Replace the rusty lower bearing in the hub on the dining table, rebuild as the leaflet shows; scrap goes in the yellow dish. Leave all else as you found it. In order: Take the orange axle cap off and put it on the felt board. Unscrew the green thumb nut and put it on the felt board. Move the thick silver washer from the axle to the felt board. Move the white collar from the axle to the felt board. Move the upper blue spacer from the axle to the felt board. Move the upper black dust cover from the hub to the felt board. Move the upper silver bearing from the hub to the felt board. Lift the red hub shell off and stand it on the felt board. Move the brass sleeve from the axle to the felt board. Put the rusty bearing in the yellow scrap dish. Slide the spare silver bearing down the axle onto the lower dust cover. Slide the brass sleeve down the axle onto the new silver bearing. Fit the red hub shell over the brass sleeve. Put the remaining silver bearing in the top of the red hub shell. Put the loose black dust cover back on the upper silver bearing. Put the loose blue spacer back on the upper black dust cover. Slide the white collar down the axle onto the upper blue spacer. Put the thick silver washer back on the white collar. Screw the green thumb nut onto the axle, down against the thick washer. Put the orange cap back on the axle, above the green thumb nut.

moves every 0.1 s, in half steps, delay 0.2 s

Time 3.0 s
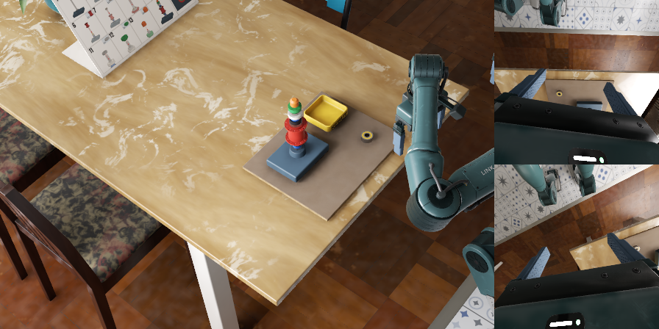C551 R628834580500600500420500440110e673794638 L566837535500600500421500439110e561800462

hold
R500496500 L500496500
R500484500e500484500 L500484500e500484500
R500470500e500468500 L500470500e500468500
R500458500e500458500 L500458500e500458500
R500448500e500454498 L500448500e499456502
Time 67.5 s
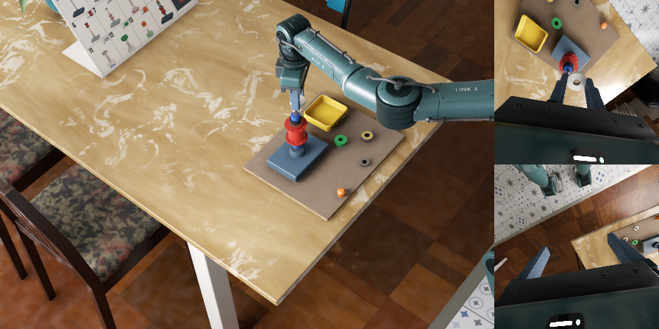C551 R628806580500600500420500440110e674765638 L501831563499600501474501403033e548776506

L534528407
L532546415
L527566429
L520584448
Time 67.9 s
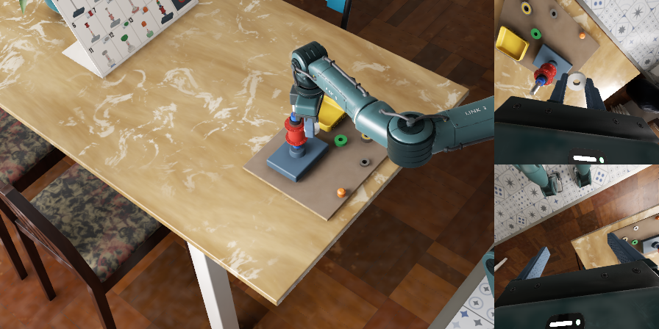C551 R628806580500600500420500440110e674765638 L508835543499600501474501403033e551776483

L514596466
L507602478
L505604486e494516516
L504604491
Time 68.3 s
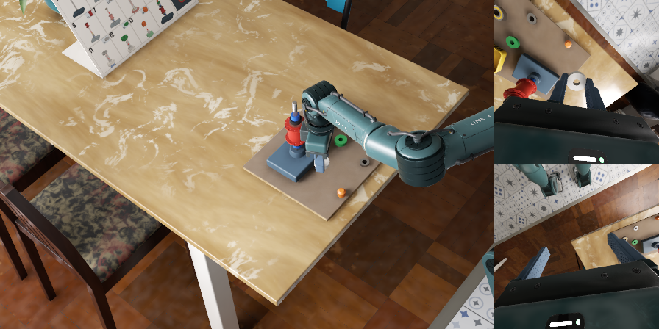C551 R628806580500600500420500440110e674765638 L512854532500600500474500403033e555779473

L501600496
L501600496
L500588498
L500570498
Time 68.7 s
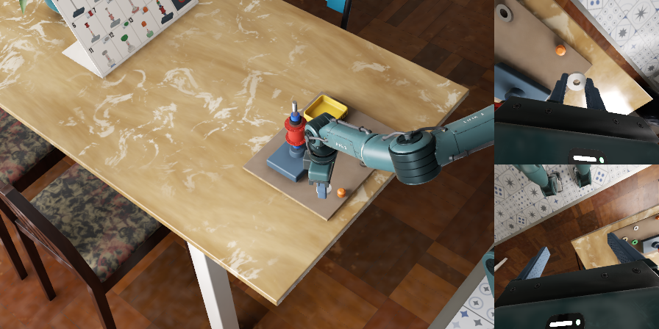C551 R628806580500600500420500440110e674765638 L512877531500600500474500403033e554784478

L500546498
L500522500
L500508502
hold
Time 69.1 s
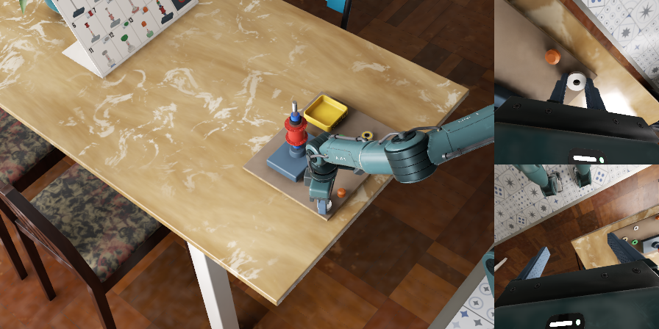C551 R628806580500600500420500440110e674765638 L512890530499600501474500403033e553791484

hold
L500502500500500500514
hold
hold
hold
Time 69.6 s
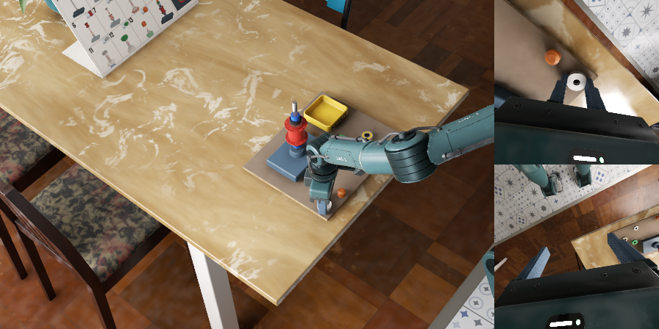C551 R628806580500600500420500440110e674765638 L512890531499600501475500403034e553791485

L500498502
L501480504
L500454506
L502430514
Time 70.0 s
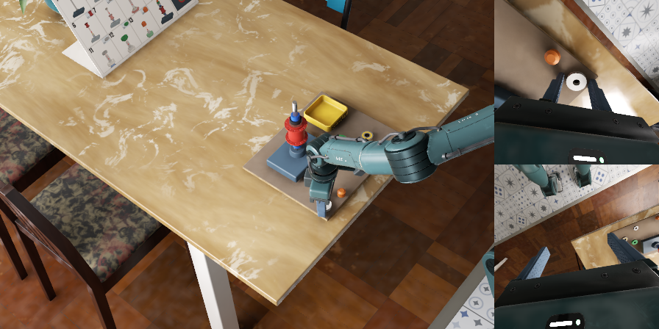C551 R628806580500600500420500440110e674765638 L512890531499600501474500403047e553791485

L502416524
L503410536
L504410548
L502414557e492478518
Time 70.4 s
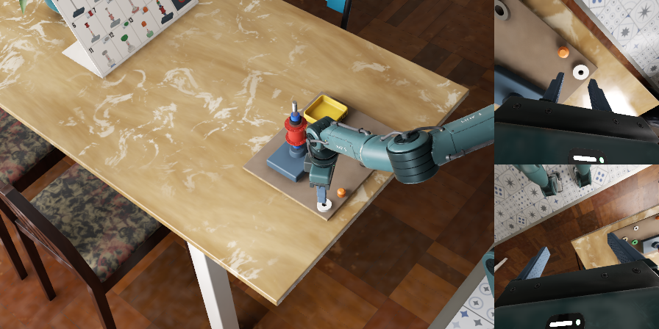C551 R628806580500600500420500440110e674765638 L512877534499600501474500403047e553786481

L500420564e489482532
L492432574e486488551
L483444581
L468462586
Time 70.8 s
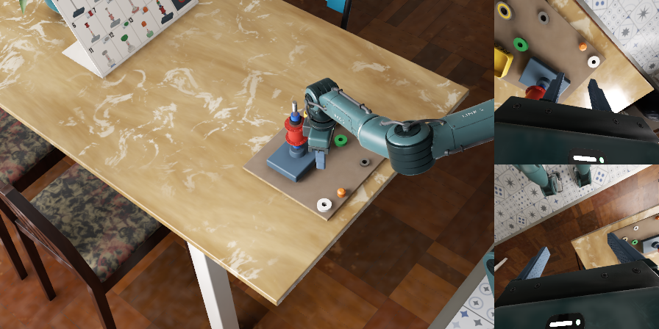C551 R628806580500600500420500440110e674764638 L513857546499600501474501403047e552781484

L456480586
L449496567
L447506544
L458512523
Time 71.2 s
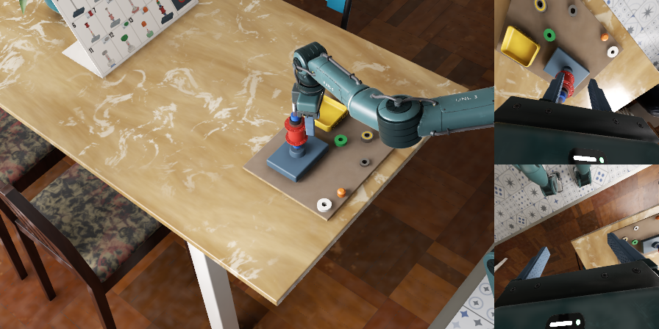C551 R628806580500600500420500440110e674764638 L507849564500600501475501403047e549781502

L474512511
L486508503
hold
L498502499
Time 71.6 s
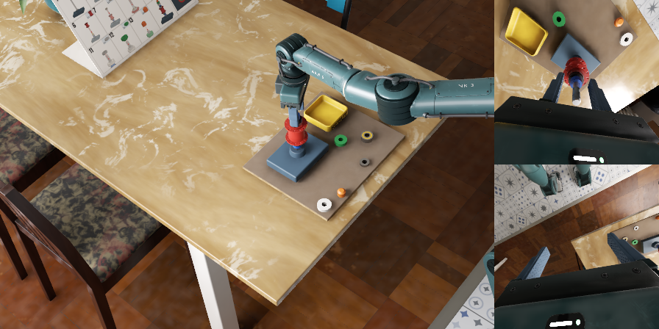C551 R628806580500600500420500440110e674764638 L499850570500600501475501403047e550784516

hold
hold
hold
hold
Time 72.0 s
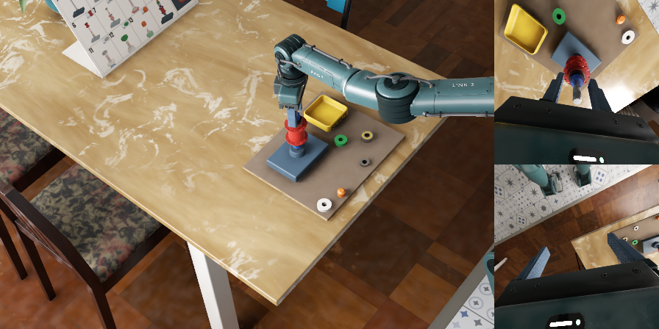C551 R628806580500600500420500440110e674764638 L498851570500600501474501403047e550784517

L500500500500500500460
L500500500500500500460
L500500500500500500460
L500500500500500500463
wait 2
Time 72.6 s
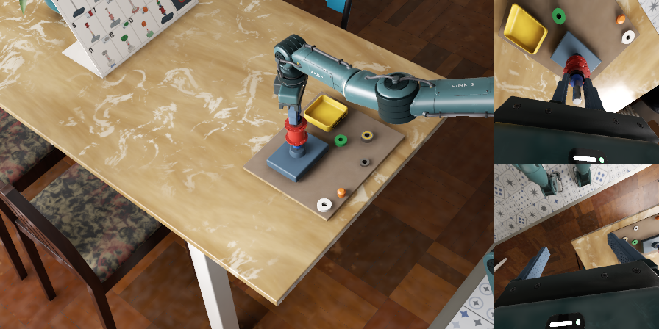C551 R628806580500600500420500440110e674764638 L498851570500600501474501403023e550784517

hold
hold
L500494500
L500482500
L500462500
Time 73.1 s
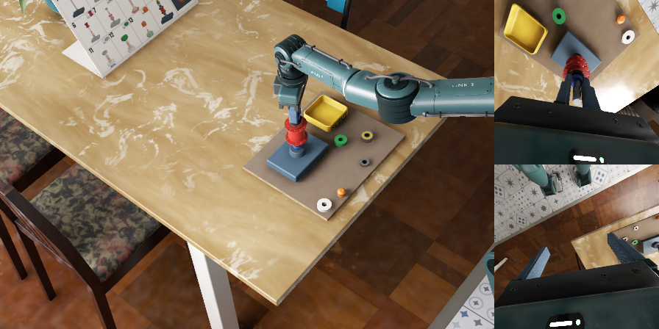C551 R628806580500600500420500440110e674764638 L498851570500600501474501403019e550784517

L500444500
L500436500e497466488
L500436500
L508448498
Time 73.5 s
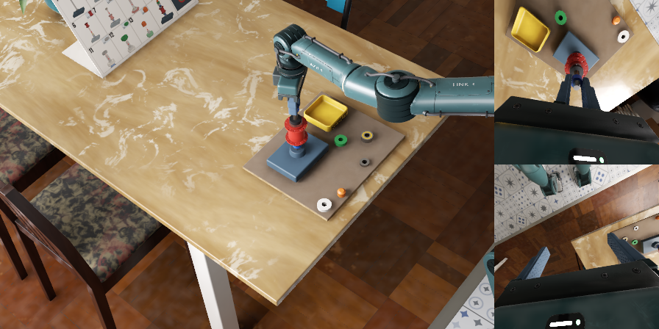C551 R628806580500600500420500440110e674764638 L498841570499600501474501403019e550781515

L524462496
L545482491
L569500487502500500500
L579526484
